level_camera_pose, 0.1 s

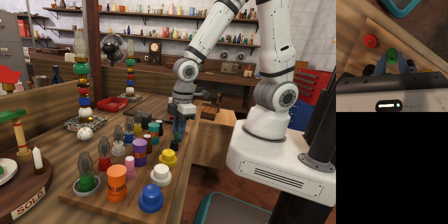R 62 284 559, 0 100 0, 44 0 -90, 25. Camera 340, 3 35 94, 100 -9 0
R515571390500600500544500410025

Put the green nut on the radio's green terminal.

R515572390501600500543500410000
